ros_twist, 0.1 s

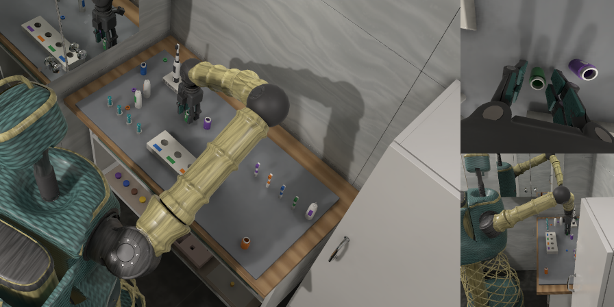R 742 -15 55, 0 0 -100, -37 -93 0, 46. Base. Camera -406 -568 1688, 54 17 -82, 47 -88 13

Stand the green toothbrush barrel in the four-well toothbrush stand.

twist: {linear: {x: 0.000, y: 0.000, z: 0.000}, angular: {x: 0.00, y: 0.00, z: 0.00}}
gripper: {position: 0.006}
cmd_vel: {linear: {x: 0.000, y: 0.000}, angular: {z: 0.00}}
